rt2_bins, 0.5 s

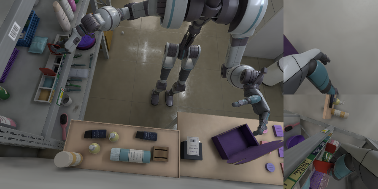R 165 -842 213, 1 -96 -28, 100 1 -1, 0, tips 21 49 153, 30 67 154, 7 67 154. L 571 137 376, 61 -78 15, -79 -61 4, 119, tips 21 13 152, 30 -130 154, 6 -130 154. Base. Camera 760 -349 1045, -37 4 -93, -5 100 6

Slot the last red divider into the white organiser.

0 127 128 128 128 128 128 255 128 128 128 128 128 128 128 128 128 128 128 128 128 128 128 0 128 128 128 128 128 128 128 128 128 128 128 128
